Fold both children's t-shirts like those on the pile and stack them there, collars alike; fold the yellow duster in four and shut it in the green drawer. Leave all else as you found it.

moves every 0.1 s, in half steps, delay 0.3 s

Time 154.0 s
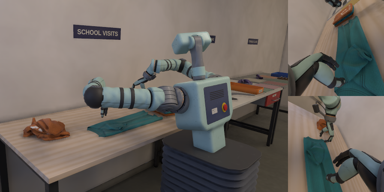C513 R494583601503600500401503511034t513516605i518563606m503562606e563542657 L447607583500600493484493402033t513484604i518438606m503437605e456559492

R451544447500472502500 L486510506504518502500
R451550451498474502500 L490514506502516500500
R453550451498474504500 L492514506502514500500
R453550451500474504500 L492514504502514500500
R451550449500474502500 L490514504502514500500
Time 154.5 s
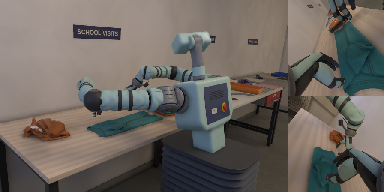C513 R479594584502600501401502484034t513516605i518563606m503562606e549554646 L439609585500600497463497407033t513484604i518438606m503437605e455564498

R451552449498474502500 L490514504502516500500
R451552451498474504500 L492514504502516500500
R453550451500474504500 L492514506502514500500
R457546455500476502500 L492512506502514500500
R475528473500486502500
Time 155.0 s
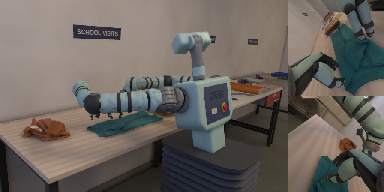C513 R466607572501600500408501462034t513516605i518563606m503562606e542565634 L436613586500600499451499413033t513484604i518438606m503437605e454568502

R494506492e496502484 L502498500
R502496500e500496498 L504496500
hold
hold
hold
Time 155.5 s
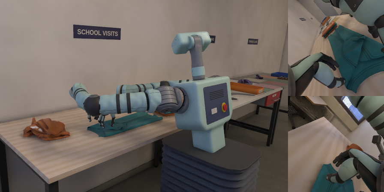C513 R458616564500600500414501449034t513516605i518563606m503562606e537571620 L435616587500600500444500417033t513484604i518438606m503437605e454571506

L502496500
R502496500
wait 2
R502514498500492502500e500506494 L500514498500506500500
R502534496500482502500e498510488 L496532496500512500500
R500540496500480500500e498512484 L494538496500514502500
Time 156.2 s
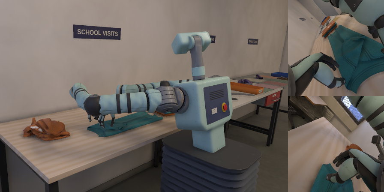C513 R458616564500600500414500449034t513516605i518563606m503562606e537571620 L434616587500600500444500417033t513484604i518438606m503437605e454571506

R500536496498482500500e498512482 L496536498500514502500
R502522498e498506486 L500524498
R504508500e498500492 L502508498
R504502500e498498494 L504502500
R504502500e498498494 L504502500
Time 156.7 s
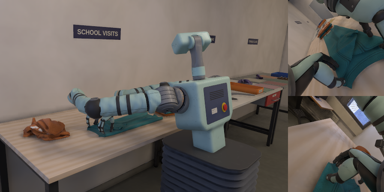C513 R457624563500600500422500438034t513516605i518563606m503562606e537573618 L433624587500600500436500423033t513484604i518438606m503437605e454576509

R504502500500498500500e498496494 L502504500
R504504500e498498494 L502504500
R504504500e498498494 L502504500
R504504500e498498494 L502504500
Rt500500499e498502496
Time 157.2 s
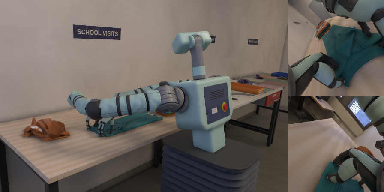C513 R457627563500600500423500437034t513516605i518563606m503562606e537572617 L433627587500600500436500423033t513484604i518438606m503437605e455577509

Li500499500
Lm500499501
Li500498500
Rt500502501i500496500m501497500 L502502498t500498500i500502500m500501501
R504502502t500504501i500494500m500494500 L504502500t500496500i500504500m500504500
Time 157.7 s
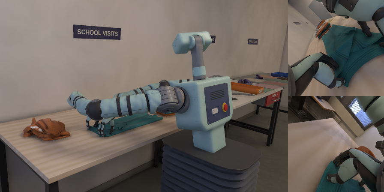C513 R458628563500600500423500436034t512516604i518563606m503562606e536571616 L433628587500600501436500423033t513484604i518438605m503438605e455577510

R506502504i500494500 L504502502t500496500
R506502504t500505500i500494500m500494500e500492504 L504502502t500496500i500504500m500504500
R506502504t500505500i500494500m500494500e500488504 L504502502t500497500i500504500m500504500
R506502504t500505500i500494500m500494500e502498504 L504502502t500497500i500504500
R506502504t500505500i500494500m500494500 L504502502t500497500i500504500m500504501
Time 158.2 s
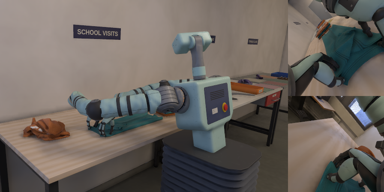C513 R458628564500600500423500436026t512519605i518557606m503557606e536571617 L433628587500600501436500423026t513480604i518442605m503441605e455577510

R508502504t500505500i500494500m500494500 L504502502t500496500i500504500
R508502504t500505500i500493500m500494500 L504502502i500504500m500504500
R506502504t500505500i500493499m500493499 L504502502t500496500i500504500m500504500
R506502504t500506500i500493499m500493499 L506502502t500495500i500504500m500504500
R506504504t500506500i500493498m500493499 L506502504i500505500m500504501
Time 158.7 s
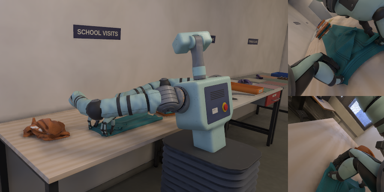C513 R459627565500600500423500436010t512525605i518548606m503548606e537568619 L434628588500600501436500423017t513477604i518447605m503447605e455577510

R508504504t500507499m500493499 Lt500495500i500505500m500504501
Ri499496499m501497499 Lt500495500i500505500m500504500
Rt502512496i498493497m501495497 L502504500t500494500i500505500m500505500
Rt503518494i498489496m501493496 L502504500t500494500i500506500m500505500
Rt503519493i498488495m501492496 Lt500493499i500507499m500505500
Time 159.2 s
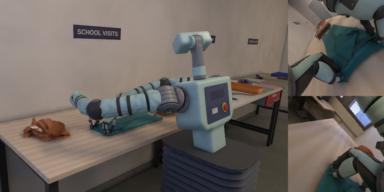C513 R460627565500600500423499436002t512528605i519542605m503543607e537567620 L435627589500600500436500423008t513473605i518452606m503452605e455577511

Ri499488495 Lt500497499i500507498m500505500
Li500503499m500506500
Lt500490498i499505499m500502499
Lt501483495i499507497m500503497
Lt502477492i498511495m501504496
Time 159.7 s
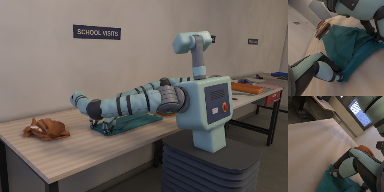C513 R460627565500600500423499437000t511529605i514540605m504542606e537567621 L435627589500600500436500423002t513472606i518458605m503457606e455577511

Lt502478492i498513495m501505497
R504500502 L502500500
R506490506 L506490504498500500500
R508478508500502502500 L510478508498498500500t501479492
R512470508 L512470508i495511495m500505498
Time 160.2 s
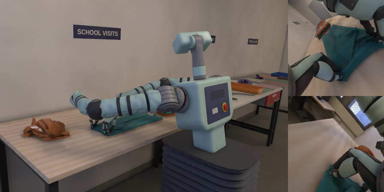C513 R460627565500600500423500437000t511529605i515540605m504542606e537567621 L435627589500600500436500423000t513469605i518458606m504458605e455578511

R516466508 L514466508498498502500
R518464512498500502500 L518462512
R522460518 L520460518498498502500m500506497
R524458520498500502500 L522460520
R524460520498500502500 L524458520498498500500
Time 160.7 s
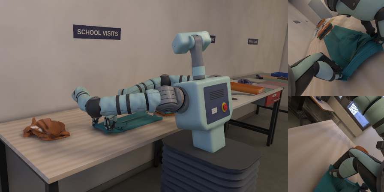C513 R463620568498600499422498437000t511529605i515540605m504542606e539562627 L438620592499600498437498422000t513468605i522460605m504459605e454574511

R522460518498500502500 L522458520498498500500
R524458520498500502500 L522460520498498502500
R528460525496500502500 L526460523498496502500
R529462527496498502500 L529460527498496502500
R529462529498498502500e525478535 L531462529498498502500e499476526
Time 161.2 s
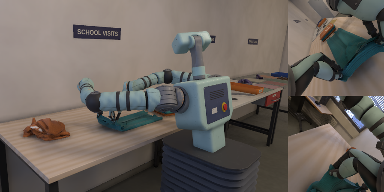C513 R468609574495600497422495438000t511529605i515540605m504542606e543554637 L443610598498600496439496421000t513468605i522460605m504459605e453568515

R531462529498500502500 L529462529498498502500
R531462527498500502500 L529460527498496502500
R529462527496500502500 L531460527498496502500
R529462529496500504500 L529462529498498502500
R531464529 L529464529498498502500
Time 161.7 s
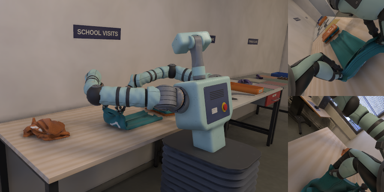C513 R476599582493600495423491437000t511529605i515540605m504542606e551547647 L450599605496600494441492419000t513468605i522460605m504459605e453562520

R533470531498500502500 L533470531498496502500
R535476531498500502500 L535476533498498502500
R535478533498500502500 L535476535498498502500
R535478535498500502500 L535476535498498502500
R537478535498500502500 L535478533498498502500
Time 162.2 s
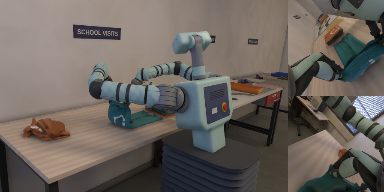C513 R484591590489599492423487438000t511529605i515540605m504542606e561544656 L459591614494599491444489418000t513468605i522460605m504459605e454557529

R537478533498500502500 L535478533
R535480533498498502500 L535478533498498502500
R531480529 L533480529498496502500
R520486516498500500500 L522488516
hold
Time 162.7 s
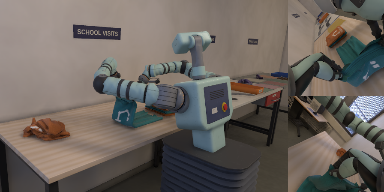C513 R492586599487599490423484438000t511529605i515540605m504542606e571543663 L467586623493599489445487417000t513468605i522460605m504459605e456554537

hold
hold
hold
L502496500
R504498498
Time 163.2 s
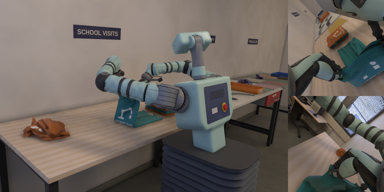C513 R495584602487598489423483438000t511529605i515540605m504542606e577543666 L470584626493599488447486417000t513468605i522460605m504459605e458552541

hold
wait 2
R504498500 L504498500
R518504512500500502500 L518502512498498500500
R529510527498500504500 L529508527498498502500
R535510535 L535510535498498502500
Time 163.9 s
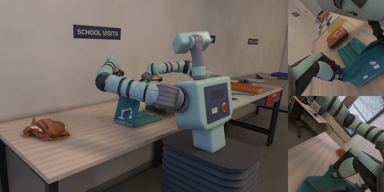C513 R496584602487598489423483438000t511529605i515540605m504542606e577543666 L470584626493599488447486417000t513468605i522460605m504459605e458552542

R537510535496500502500e546514519 L537510535498496502500
R535512531496500504500 L535510533498496504500
R533512531 L535510531498498502500
R533512531498500502500 L533512531498498502500
R533512531498500502500 L533512531498496502500
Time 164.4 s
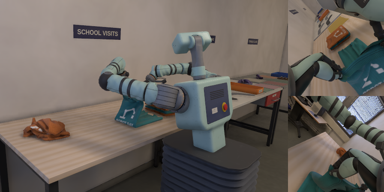C513 R503587610484598487424479439000t511529605i515540605m504542606e590547672 L478587634492599486449483416000t513468605i522460605m504459605e462552551

R531520531498500504500 L533518531498496502500
R531528529496498504500 L531526529498498502500
R531530529 L529530529498496502500
R529530527498500502500 L529530527
R529530527 L529530527500498502500
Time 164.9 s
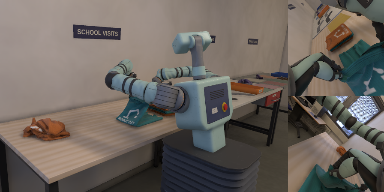C513 R511592618480597485425475439000t511529605i515540605m504542606e601551675 L486592642491598483451480415000t513468605i522460605m504459605e467553559

R529530527498500502500 L531532527498496502500
R529532527498500504500 L531530527498496502500
R529532527498500504500 L529530527498498502500
R528532525498500502500 L526532525498498502500
R526534525498500502500 L526534523500498502500
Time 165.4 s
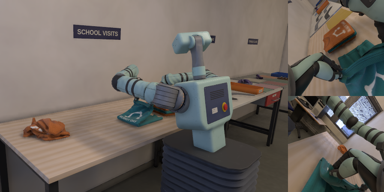C513 R520601627478596482426471440000t511529605i515540605m504542606e613559676 L494601651490597480454477414000t513468605i522460605m504459605e475557569

R526536523 L526534523500498502500
R524536522500500502500 L524534522500498502500
R524536522498500502500 L526536523500498502500
R524532520498500502500 L524532518500498502500
R516518512e512508496 L514518510500498502500
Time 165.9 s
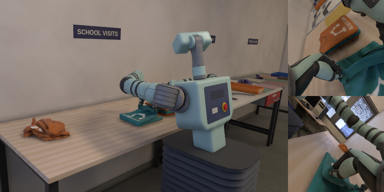C513 R527611635475595480427468440000t511529605i515540605m504542606e624565674 L502611659489597477457474414000t513468605i522460605m504459605e485562577

hold
hold
hold
hold
hold
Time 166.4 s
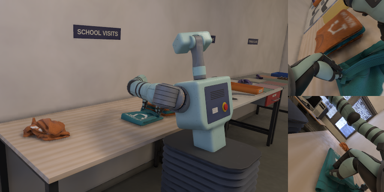C513 R532618639473594478427466441000t511529605i515540605m504542606e629569673 L507618664488596476458473413000t513468605i522460605m504459605e493565582

hold
R498496496 L500496494
hold
hold
L500496496
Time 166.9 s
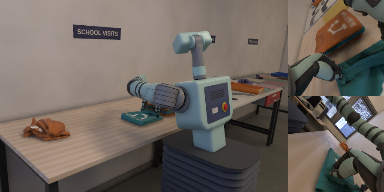C513 R532618639474594478427466441000t511529605i515540605m504542606e629569673 L507618663488596476458473413000t513468605i522460605m504459605e492565582

hold
R502502500 L502498498
R504508502 L502506502
R504508502502500498500t503517494i502491496m500495497 L504508504502500498500t501482493i495508496m500504498
R502502502506500494500t503507497i503500499m499503498 L504502500504500498500t501493497i496501499m499496500
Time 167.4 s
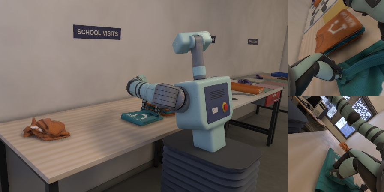C513 R531618639474594478427466441000t511529605i515540605m504542606e629569673 L506618663488596476458473413000t513468605i522460605m504459605e492565582

R500498500508500490500t502497499i502512501m499512500 L502498498506500496500t500505499i497489501m499487500
R500498498508500490500t501492500i501513500m500513500 L502498496508500496500t501511500i499487500m499487500
R502498498508500490500t501490500i500516500m500512500 L502498496508500496500t501512500i499485499m500487500e486500494
R502498498508500490500t500494501i500509500m500506500 L502496498508500496500t500508500i499491499m500494500
R502496498508500490500t500498500i500504500m500502500 L502496498508500496500t500503500i499496500
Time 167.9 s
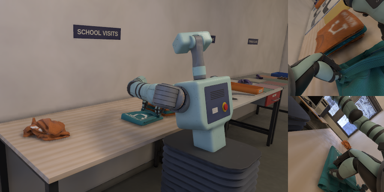C513 R532620640479596483425473439010t513528604i518549605m503551605e627567674 L507620665491597480458478412008t513471604i518452606m503449605e492567581

R502496498508500490500 L502496498508500496500
R500498498506500492500
L500498496502500498500i500501500
R500496498502500500500 L500498496
hold
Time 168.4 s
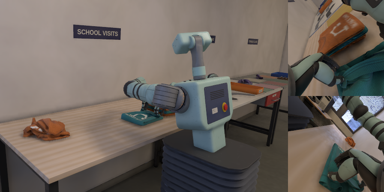C513 R533621641488599490423484438022t513522604i518557605m504557605e624564674 L508620665494599486457485411023t513479605i517443605m503443605e488567579

hold
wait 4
R498496496502500498500t500494500i500505500m500505500 L498496492502502500500t500505500i500494500m500494500
R496494494504500496500t500489500i500511500m500511500 L496496490504502498500t500511500i500488500m500489500
R496494492504500494500t500484500i500516500m500516500 L496494490506504498500t500516500i500484500m500484500
R496494492504500494500t500484500i500515500m500515500 L496494490506504498500t500516500i500485500m500485500
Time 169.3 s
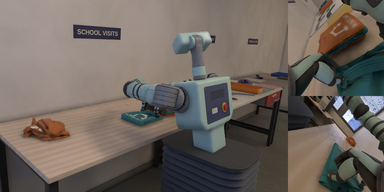C513 R533621641488599491423485438022t513522604i518557605m504557605e624563675 L508620665494599487457485411023t513479605i517443605m503443605e487568579

R496494494504500496500i500510500 L496494492504504496500
R494494494504500496500 L498494492504504496500
R494494492504500496500 L498496490504504498500
R496494492504500496500 L496496490506504498500
R496494494502500496500 L498496492506504498500
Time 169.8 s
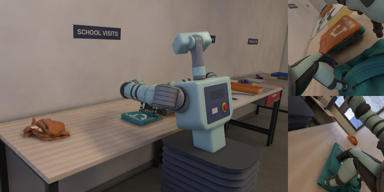C513 R532620640492600494423490437058t513504605i518575605m503575606e621562675 L507620664496600491454490412058t513496605i518425605m503425605e484569576

R496494494502500496500 L496494492504502496500
R494494494504500496500 L496494492504502496500
R494494492504500494500 L498496490504504498500
R496494492504500494500 L496496490506504498500
R496494494504500496500 L496494492506504496500
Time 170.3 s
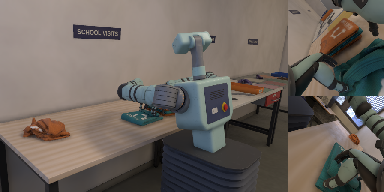C513 R531619639496600497423495437062t513502604i518576605m503576605e618561675 L506619663498600496451495413062t513498605i518424605m503423605e481570573

R496498494506500494500 L498498492508502496500
R496502496508500490500e474490501 L500502492510500494500
R496504496508500490500 L500504492510500492500
R496504496508500490500 L500504492510500492500
R496504496508500490500 L500504494512500494500
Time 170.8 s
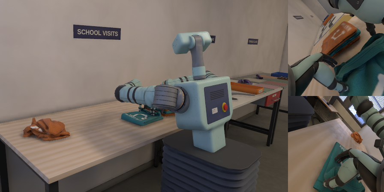C513 R529619638502600501423502437062t513502604i518576605m503576605e613560676 L505619661501600502448502415062t513498605i518424605m503423605e477572570

R498504496508500490500 L500504494510500494500
L502500494506500496500
hold
R502498498502500500500
hold
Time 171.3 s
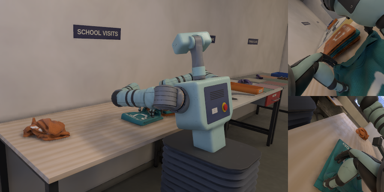C513 R529621638511599509423514437062t513502604i518576605m503576605e607558676 L505621661507599512449514415062t513498605i518424605m503423605e474578565

R500496498
hold
hold
L500498498
L502498498
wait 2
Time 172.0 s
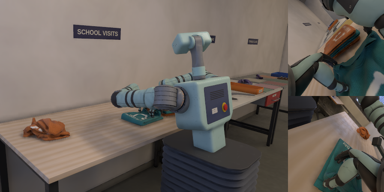C513 R529621638512599510423515438062t513502604i518576605m503576605e606557676 L505621660507599513449515415062t513498605i518424605m503423605e474578565

hold
R506496502t500506500i500494500m500495500 L506496502t500495500i500505500m500506500
R512496508t500512500i500488500m500489500 L512494508t500490500i500511500m500511500
R514496510t500513500i500487500m500488500 L514492510t500489500i500512500m500512500
R512496510t500512500i500488500m500488500 L512492510t500489500i500512500m500512500
R512494510t500510500i500495500m500494500 L512492508t500490500m500507500
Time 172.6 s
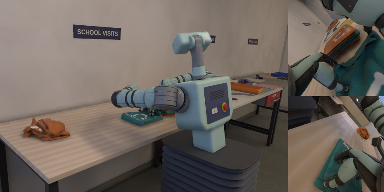C513 R529621639512599510423515438057t513504604i518573605m503574605e608557676 L506621661508599513449515415058t513496605i517426605m503426605e475578566

R512494508t500503500i500495500m500494500 L512492508t500491500i500505500m500505500
R512494508500500500500t500503500i500497500 L514492508t500497500i500504500m500504500
R512494510i500498500m500498500 L514494508t500499500i500501500m500501500
R512496510t500509498i500494499m500497499 L514494510502500498500t500494499i500505499m500503500
R512496510500500498500t500501500i500499500m500499500 L514494508504502498500t500498500i500501500m500501500
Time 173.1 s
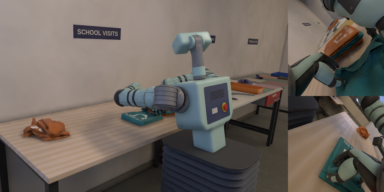C513 R533620642512599510423515438029t513519605i518560605m504561606e612557676 L509620665507599512449514415030t513482605i517440605m503439605e478577569

R512496510502500496500t500506499i500496499m500497499 L512496508504500498500t500495499i500503500m500502500
R512496510t501509498i500494499m500495499 L512496508t500501500i500499500m500499500
R512496510502500498500t501507498i500495499m500496499 L514494508504500498500m500499500
R512496510502500496500t500503500 L514494508
R512496510504500496500t499498501 L514496508504500498500
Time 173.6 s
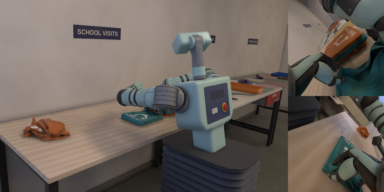C513 R536620646513599510424516438021t513523604i518556605m504557605e615556675 L513620668509599514449517416022t513478604i517443605m503443605e481578572

R510490510t499497501i500501500 L512492506m500501500
R508470504498502504500t499492501i500507501m500504501 L508476500498500502500
R508448500494506508500 L506456496492500506500
R510438496492506510500t500495501i500505501m500504501 L506446492490500508500
R508438496494508510500t500496501i500503501m500503501 L500446486490500506500t500503500i500497500m500497500
